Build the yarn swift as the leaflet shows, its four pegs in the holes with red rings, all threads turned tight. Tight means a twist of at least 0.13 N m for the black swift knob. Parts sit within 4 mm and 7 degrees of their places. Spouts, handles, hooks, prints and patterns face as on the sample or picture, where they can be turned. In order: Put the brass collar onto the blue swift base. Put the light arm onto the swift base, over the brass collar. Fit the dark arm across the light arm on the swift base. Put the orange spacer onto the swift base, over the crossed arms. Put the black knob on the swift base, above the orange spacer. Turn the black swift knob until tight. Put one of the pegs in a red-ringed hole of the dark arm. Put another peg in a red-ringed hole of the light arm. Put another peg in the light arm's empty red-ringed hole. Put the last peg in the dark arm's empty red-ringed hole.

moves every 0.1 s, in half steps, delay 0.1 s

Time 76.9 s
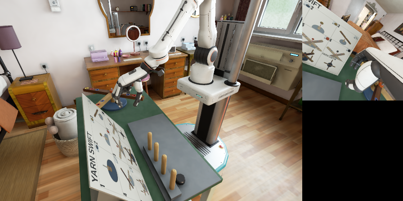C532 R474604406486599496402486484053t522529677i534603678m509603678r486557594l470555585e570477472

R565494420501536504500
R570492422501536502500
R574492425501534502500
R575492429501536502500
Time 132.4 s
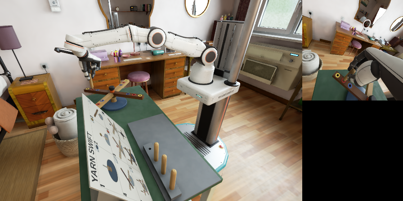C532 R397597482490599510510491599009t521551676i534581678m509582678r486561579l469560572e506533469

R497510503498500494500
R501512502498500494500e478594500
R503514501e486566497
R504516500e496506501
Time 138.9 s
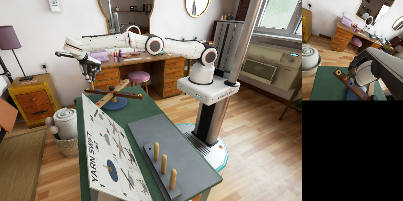C532 R398603482495600505510495599006t522554675i534581677m508580677r486560580l468559572e503542470

hold
hold
R502520499499490498500
R500520500497482499500
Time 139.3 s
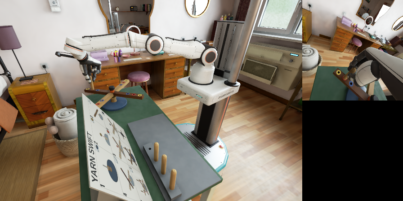C532 R398603482495600505509495599006t523554675i535581677m509581677r486560580l468559572e503541470

R502518499497478499500
R502520499497480499500
R504520499498496501500
R504518499498512501500
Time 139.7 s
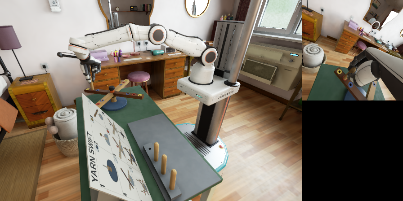C532 R398603482495600504495496600006t524554675i535582678m509580677r486560580l468559572e507529471

R501520497499520498500
R502520499499522498500
R502518499500520500500
R506520500500514500500e478608494
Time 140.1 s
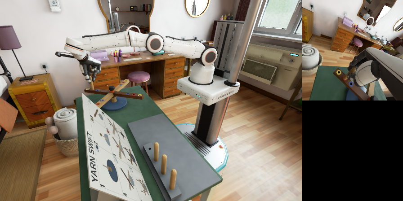C532 R397603482495600505510495599006t523554675i535582678m509581677r486560580l468559572e504540471

Re488572496
R506522500497504499500
hold
R506522498
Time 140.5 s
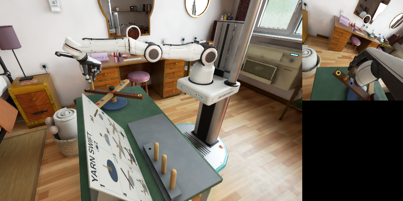C532 R398603483494600506515495599006t522554675i535581678m509582677r486560580l468559572e502553470

hold
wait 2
R506508498t501517494i498491497m499491496e503468501
R506496498498502501500t499500500i500499500m500499500e507442501
R506490498500502504500t500499500i500501500m500501500e514432503
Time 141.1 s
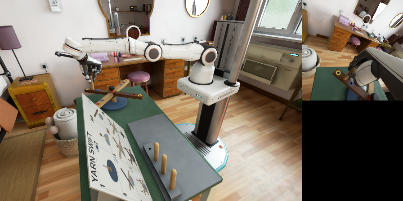C532 R398603482495600506515495599006t522554675i535582678m509582677r486560580l468559572e502550470

R507486497502498506500t500499500i499502500m500502500
R508480499502486506500t500499500i499502500m500502500
R507478501500474504500t500498500i500502500m500503500
R505470502498468501500t500490500i500509499m501509499r500500504l501498504
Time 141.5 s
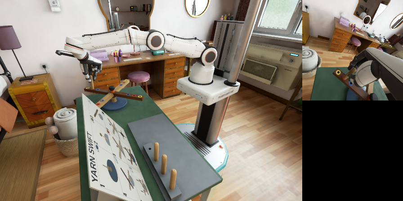C532 R399601482492599506511494599012t522551675i535585678m509584678r486560580l468559572e506533470

R503462501500466500500t500487501i499509500m500510500r500498505
R503456501501478502500t499491501i499507500m500507501r500496506l501497505
R506452498m500502501r500498508l501499507
R510442492
